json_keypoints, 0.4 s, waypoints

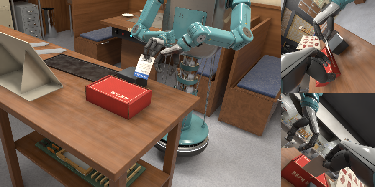R 557 -10 180, 75 -3 -66, 66 -2 75, 0, tips 15 39 123, 21 50 125, 5 52 125. L 601 112 156, 21 0 -98, -12 99 -3, 36, tips 15 -22 124, 21 -72 125, 4 -73 125. Base. Camera 1579 579 630, -75 -45 -48, -54 84 6
{"right": {"points": [466.5, -6.9, 259.0, 550.4, -10.0, 172.8, 563.6, -10.4, 187.9], "thumb": [15.5, 39.1, 123.3], "index": [21.0, 49.5, 124.7], "middle": [4.5, 51.9, 125.0]}, "left": {"points": [575.3, 112.1, 273.1, 597.6, 139.5, 155.1, 604.0, 84.3, 156.6], "thumb": [14.7, -21.9, 124.1], "index": [21.0, -72.1, 125.3], "middle": [3.8, -72.6, 125.4]}, "base": [0.0, 0.0, 0.000]}

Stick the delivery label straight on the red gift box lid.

{"right": {"points": [475.5, 8.9, 256.0, 560.5, 6.8, 170.7, 573.6, 6.5, 186.2], "thumb": [16.4, 47.2, 120.4], "index": [19.9, 43.1, 121.8], "middle": [4.6, 49.6, 124.0]}, "left": {"points": [575.4, 112.2, 273.3, 597.7, 139.6, 155.3, 604.1, 84.2, 156.8], "thumb": [14.9, -21.5, 124.1], "index": [20.9, -72.4, 125.3], "middle": [3.8, -72.8, 125.5]}, "base": [0.2, -0.1, 0.000]}
